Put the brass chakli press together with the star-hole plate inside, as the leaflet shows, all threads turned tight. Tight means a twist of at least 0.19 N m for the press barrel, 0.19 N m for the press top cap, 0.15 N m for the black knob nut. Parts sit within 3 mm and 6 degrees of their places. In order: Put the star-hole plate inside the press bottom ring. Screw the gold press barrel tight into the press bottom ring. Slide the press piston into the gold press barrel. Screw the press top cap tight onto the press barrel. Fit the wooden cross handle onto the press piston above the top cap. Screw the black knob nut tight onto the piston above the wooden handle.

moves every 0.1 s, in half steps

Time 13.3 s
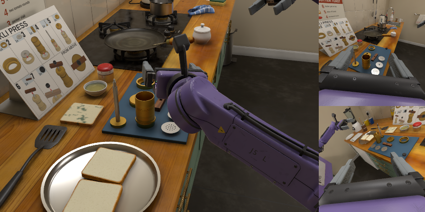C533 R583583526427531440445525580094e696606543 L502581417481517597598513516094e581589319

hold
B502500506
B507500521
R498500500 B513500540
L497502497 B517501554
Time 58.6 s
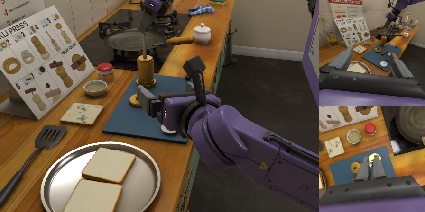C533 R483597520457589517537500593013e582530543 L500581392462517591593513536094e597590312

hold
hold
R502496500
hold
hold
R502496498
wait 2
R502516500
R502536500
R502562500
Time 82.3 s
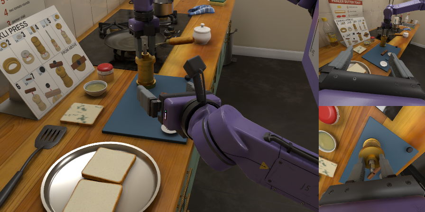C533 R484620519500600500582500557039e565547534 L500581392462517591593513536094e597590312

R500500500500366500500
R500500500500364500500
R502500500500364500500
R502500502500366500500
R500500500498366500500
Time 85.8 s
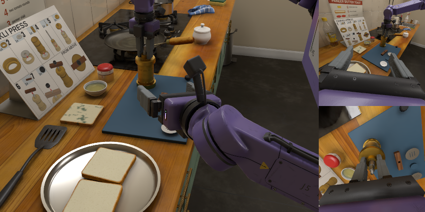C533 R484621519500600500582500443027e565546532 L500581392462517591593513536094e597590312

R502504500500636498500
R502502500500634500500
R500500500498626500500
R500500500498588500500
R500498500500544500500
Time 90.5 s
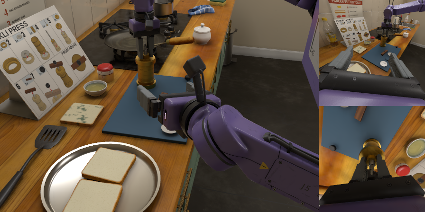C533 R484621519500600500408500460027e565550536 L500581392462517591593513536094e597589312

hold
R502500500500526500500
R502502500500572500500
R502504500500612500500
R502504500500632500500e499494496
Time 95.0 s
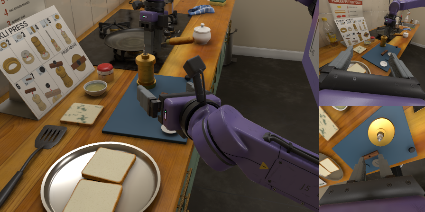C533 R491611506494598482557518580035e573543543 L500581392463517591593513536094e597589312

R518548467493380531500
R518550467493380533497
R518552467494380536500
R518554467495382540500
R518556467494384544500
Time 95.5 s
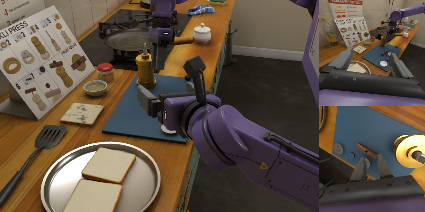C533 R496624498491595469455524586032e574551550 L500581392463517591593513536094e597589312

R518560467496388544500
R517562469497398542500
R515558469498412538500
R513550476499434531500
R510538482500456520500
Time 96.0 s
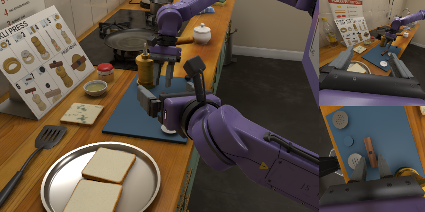C533 R499635492488591461408505538032e575561553 L500581392462517591593513536094e597589312

R506522489500476510500
R503510495499490504500
hold
hold
hold
R497510495
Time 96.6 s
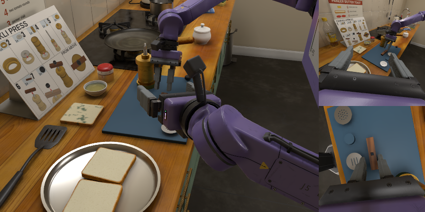C533 R499638490488591459404500528032e575563553 L500581392462517591593513536094e597589312

R494522490
R493534486
R493540484
R495538485
R497530487e488510487
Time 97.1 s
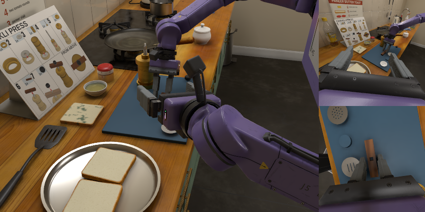C533 R498646487488591459404501528032e572566551 L500581392462517591593513536094e597589312

R497518493e492500490
R499508496e497496495
Re498498498
R500500500502500500468
hold
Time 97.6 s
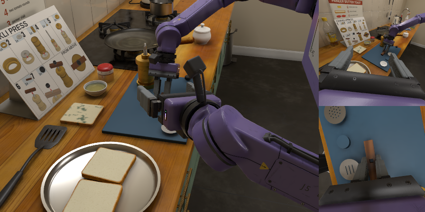C533 R498648486488591459404500529023e571566549 L500581392462517591593513536094e597590312

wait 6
R502502500
hold
hold
R500480500498510498500
R500456502501520494500
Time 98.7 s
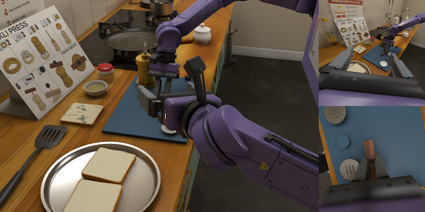C533 R498648486488591460404500529021e571566549 L500581392462517591593513536094e597590312

R496420509504542491500
R492396517508562490500
R488384526510580490500
R484386537512590492500
R479396551511596496500
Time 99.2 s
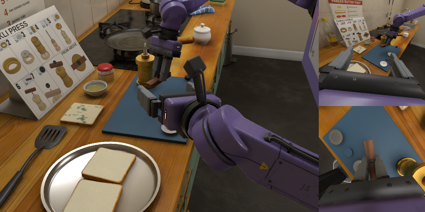C533 R496625491478594473430503571021e575550550 L500581392463517591593513536094e597590312

R474404564508598500500
R468414579505598505500
R464422590502594511500
R462440598501582515500
R463456594499568514500
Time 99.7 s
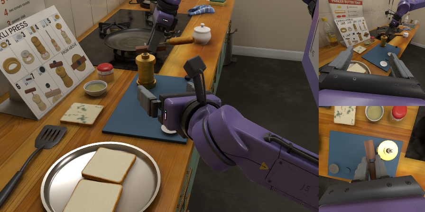C533 R490608506464593497489500599021e581538549 L500581392463517591593513536094e597590312

R469482575500546510500
R479500551501528506500
R488506526501512504500
R496504509
hold
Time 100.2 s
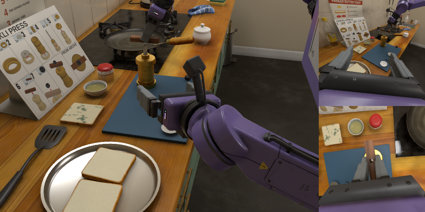C533 R484605520458591508518500598021e582537549 L500581392462517591593513536094e597590312

R502500500500500500500
hold
hold
R500502500
R500506498
R500510498
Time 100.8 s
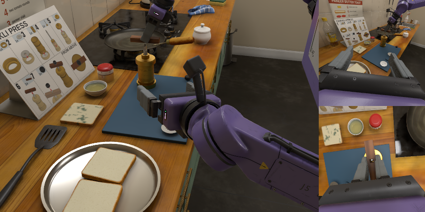C533 R485605520458591508518500598021e582537549 L500581392462517591593513536094e597590312

R500512498
R500514500
R500514500
R500514500
R500512500
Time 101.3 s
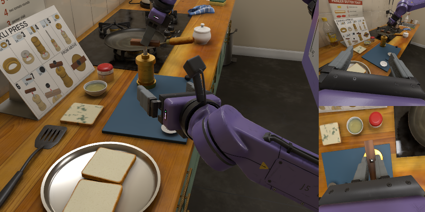C533 R485608519459591508518500598021e581539550 L500581392462517591593513536094e597590312

R500512500
R502512500
R502514500
R500514500
R500514500
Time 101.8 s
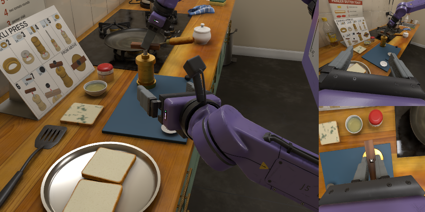C533 R485611519459591508518500598021e581540550 L500581392462517591593513536094e597590312

R500510500
R500506500
hold
hold
hold
R500502500500500500513
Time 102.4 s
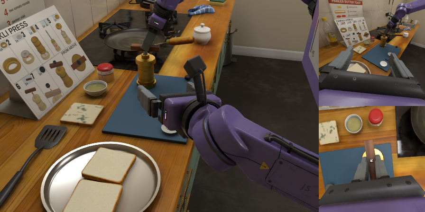C533 R485612519458591508518500598021e581540550 L500581392462517591593513536094e597590312

hold
hold
hold
R502490500502496498500
R506474499505486497500
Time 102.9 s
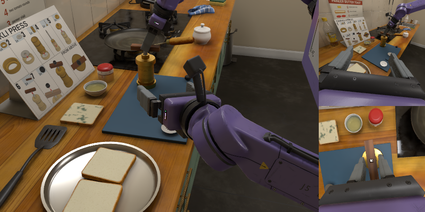C533 R485612519459591508517499599034e581540550 L500581392462517591593513536094e597590312

R522460501511470494500
R548454506521446488500
R573468514527426479500
R586500519530410474500
R587534523531400472503
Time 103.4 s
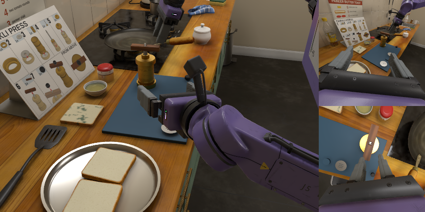C533 R496605521466594506474485595034e588536554 L500581392463517591593513536094e597590312

R581556524529394472500
R575566521525392471500
R571570520521392470500
R568574517517394471500
R566578519512394472500
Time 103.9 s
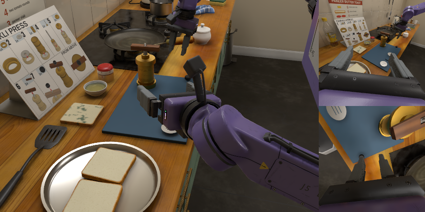C533 R514621526486599502407486533037e593539559 L500581392463517591593513536094e597590312

R560582517508400475500
R552580516503412478500
R539572511500432484500
R525558508501452488500
R514540503499472494500
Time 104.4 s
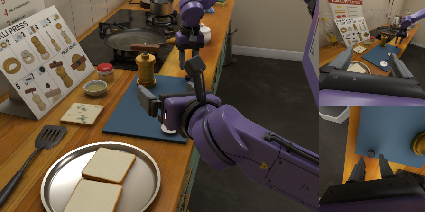C533 R524638529499600500403499476037e592545562 L500581392462517591593513536094e597590312

R504520501
R502508500500496500500
hold
hold
hold
R498516500
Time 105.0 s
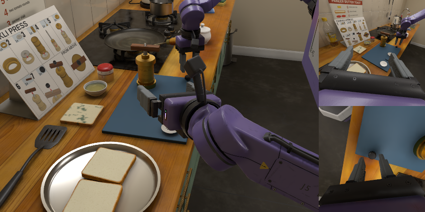C533 R524639529500600500404500473037e592546562 L500581392462517591593513536094e597590312

R498534500
R498546500
R498544500
R500530500
hold
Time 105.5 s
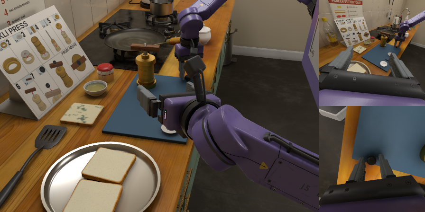C533 R524647529500600500404500473037e588550561 L500581392462517591593513536094e597590312

R500502500500500500500
R500500500500500500463
hold
hold
hold
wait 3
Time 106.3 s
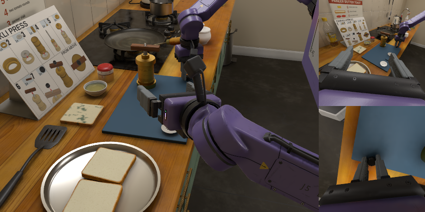C533 R524648529500600500404500473022e588550561 L500581392462517591593513536094e597590312

Le499516506
Le495532511
Le495542515
R500498500 Le493540515
R500482500500496500500 L502504519497498497500e488524510
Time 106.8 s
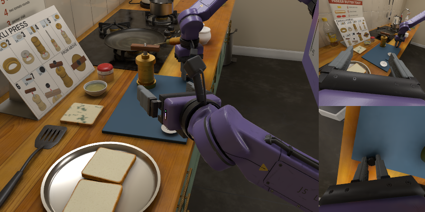C533 R524648529500600500404500473022e588549561 L500581392462517591593513536094e596596315

R498458502500492500500 L503510542492498492500e482496500
R485424511500486500500 L506518577481494484500e466446486
R473402521500480500500 L507526598475490476500e453406479
R469414520500480500500 L509526590476490478500
R474444515500484498500 L507518563483492484500
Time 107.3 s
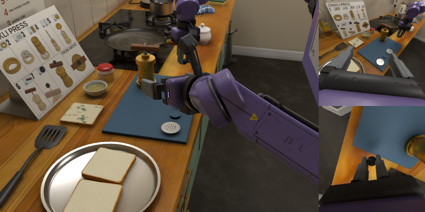C533 R520631532499600500408499461022e592544561 L501586409461535585592506539094e588585312

R480470508500488498500 L502512535490494492500
R482476506500492500500 L503508525492496492500
R482476506500492500500 L503508523493496494500
R484476509500492500500 L502506527493496494500
R482478508500492500500 L502508527491494494500
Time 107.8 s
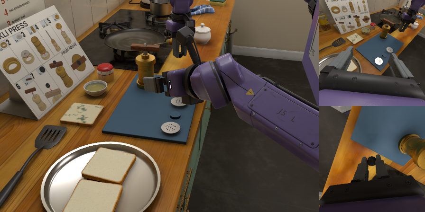C533 R516626533500600500411500454022e590542559 L502588416460543581590504542094e583575312

R482478508500492500500 L503508531492496492500
R482478506500492500500e497496495 L506508536493498492500e471438510
R480476506500490500500e492492490 L503508531492496492494e476406515
R471470504500486500500e483490482 L501510533488490491500e480342536
R456462503500482500500 L500516539484484488500e479288575
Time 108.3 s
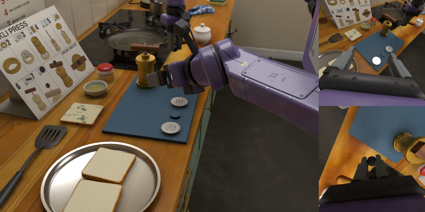C533 R510620535500600500415500447022e588540557 L502590423460552576589501546088e577556316

R448458503500480500500 L501520551482482488500e479274616
R444456502500480500500 L503520560482482488488e480300647
R439456489500478502500 L503522570482480490500
R432454473500476502500 L504524577480476489500
R429454460500474502500 L504528583479472491487
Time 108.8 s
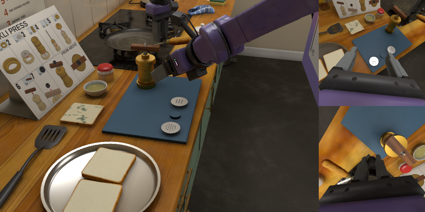C533 R496610532500600500425500433022e579539548 L503594438454566560579500561064e573513349

R433460450500476500500 L505528591480466496500
R440466440500480500500 L505530599484462500500
R456478447502486500500 L506524583487468501500
R476488468502492502500 L506516548493482503500e531502603
L503506515e503504523
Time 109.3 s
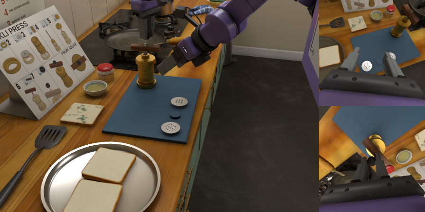C533 R486604523500600500434500425022e568541535 L503599455443571541564507576063e583502396

Le488502487
R501498496500500500500
Le486500481
Le483502476
Le478502469
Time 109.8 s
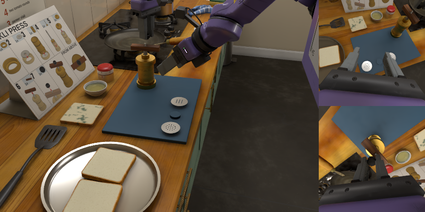C533 R486604522500600500434500425022e569541535 L503599455443571542564507576063e580502392

R500500500 Le475504466
Le469508456
Le457514443
Le445524426
Le431536413
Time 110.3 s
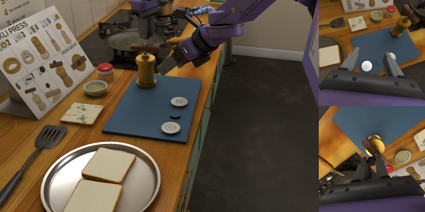C533 R486604522500600500434500425022e569541535 L503599455443571542564507576063e572505382

Le423552405
L500498500500500500487e420566407
R496502491 L500506529499488506500e429554476
R490506481500498500500 L499516571499472512500
R490508481500496500500 L502518584499472514500e452526598
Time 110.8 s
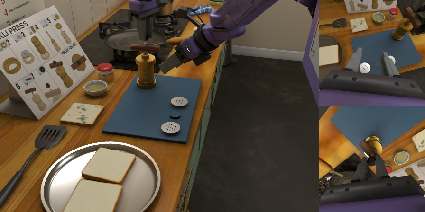C533 R485604519500600500435500424022e568541534 L503601461436569535556510582050e556515373

L505510561e445546543
L503502523501494504500e436568476
Le435582451
Le439590450
R501498496 Le446594455
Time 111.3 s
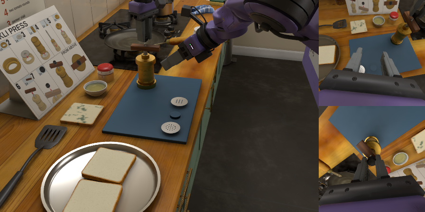C533 R484605519500600500436500423022e567542533 L504602466433567532552511585050e543530373

Le453594461
L501500504500500500500e460598469
Le465600474
Le471600481
L498500498e477602485
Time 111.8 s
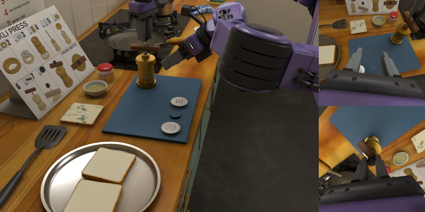C533 R484605519500600500436500423022e567542533 L504602466433567532552511585050e534552366

Le483604494
Le488604497
Re498502500 L500500502e495602503
L499500506502498502492e498594518
L499508543505486513500e491560568
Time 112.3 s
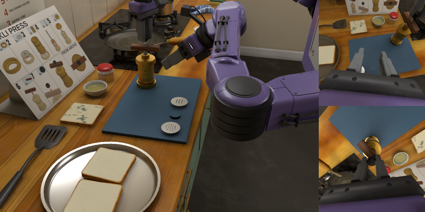C533 R484605519500600500436500423022e567542533 L503602467432566532551511585042e531575366

L501518588509472524500e485520622
L503522626515466536500e491498662
R501502506498500500500 L504520638520466541500
L504520638525472544500
L504520632527478545500
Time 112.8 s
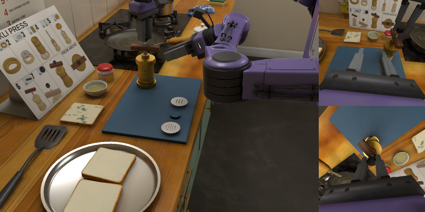C533 R484605520500600499436500423022e567542533 L503607494411542520526509596042e531578398

L504518622525486542500
L503514609522490538500
L499512588516496528500
L496510563510498519500
L495504534506500510500
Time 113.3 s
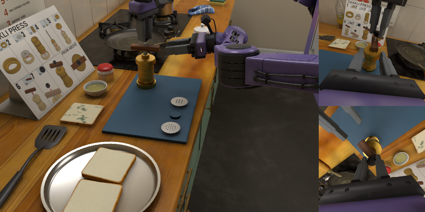C533 R484605520500600499436500423022e567542533 L503611514403518517517501598042e543583423

hold
hold
L500500500
hold
L498500502
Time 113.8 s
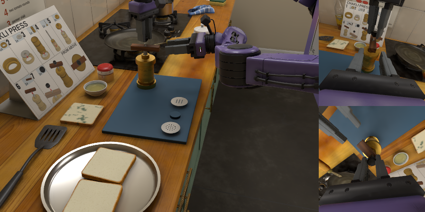C533 R484605519500600499436500423022e567542533 L503611515403517518518500598042e544584424

R500502498 L489502504
R500504498 L476504505
R500510498 L463508508500498500500
R500512500 L457508509
R500514500 L459508507
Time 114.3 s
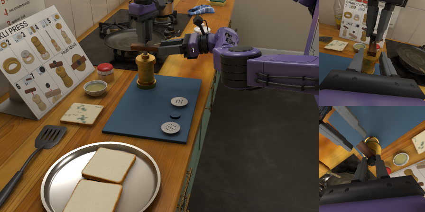C533 R484607519500600500436500423022e567542533 L496612517403517516517500599042e545585426

R502514500 L466506505
L481504502
R500504500
hold
hold
L498500502
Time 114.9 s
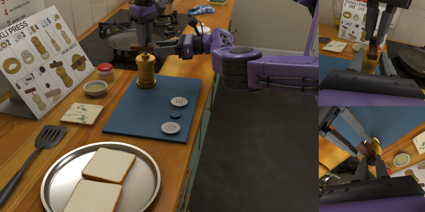C533 R485608519500600500436500423022e567543534 L493613517403517517517500599042e546587426

hold
hold
R500502500500548500500
R500502500500596500500
R498502500500630500500
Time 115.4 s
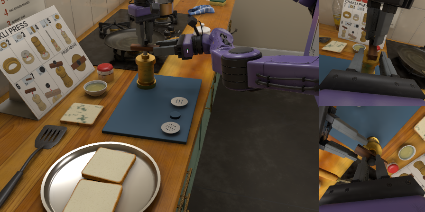C533 R485608519500600500413500450022e567543534 L493612517403517517517500599042e546587426

R498502500500638500500
R500502500500640500500e498494491
R500502502500640500500
R500502502500638500500
R500502502500638500500
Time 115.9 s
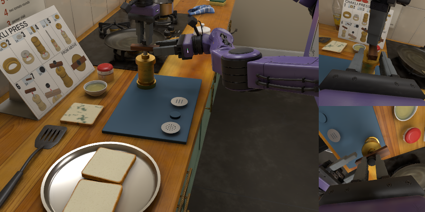C533 R485608519500600500415500553022e567542532 L493612517403517517517500599042e546587426

R500502500500638500500 L500500500
R500502500500638500500
R500502500500638498500
R500502502500638498500e501492488
R500502500500640500500
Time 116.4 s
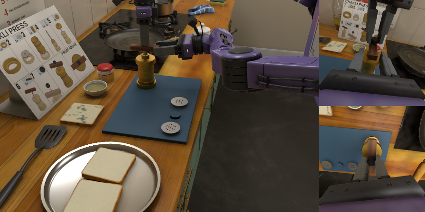C533 R484608519500600500507500600022e567541531 L493612517403517517517500599042e546587426

R500502500500638500500
R500502500500638500500
R500502500500638500500
R500502500500638500500
R500502500500638500500
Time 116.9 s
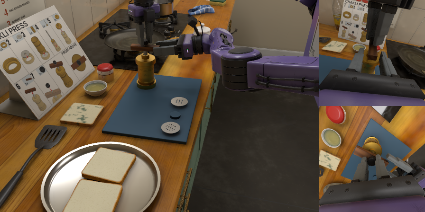C533 R485608519500600500591500541022e567539530 L493612517403517517517500599042e546587426

R500502500500638500500e499492487
R500502500500638500500
R500502500500640500500
R500502500500640500500
R500502500500638500500
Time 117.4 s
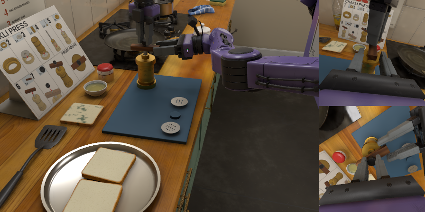C533 R485608519500600500585500447022e567538527 L493612517403517517517500599042e546587426

R500502500500638500500e498490483
R500502500500638500500
R500500500500630500500
R500500500500590500500
R500500500500544500500
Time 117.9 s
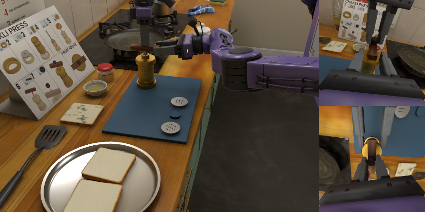C533 R485608519500600500500500400022e567536524 L493613517403517517517500599042e546587426

hold
R500500500500502500500
hold
R500500500500500500512
hold
hold
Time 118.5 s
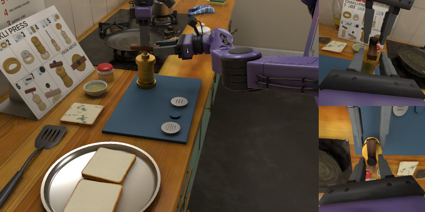C533 R485608519500600500497500400034e567536524 L493612517403517517517500599042e546587426

hold
R500498500500492500500
R500498500500454500500
R498500500500408500500
R500500500500378500500
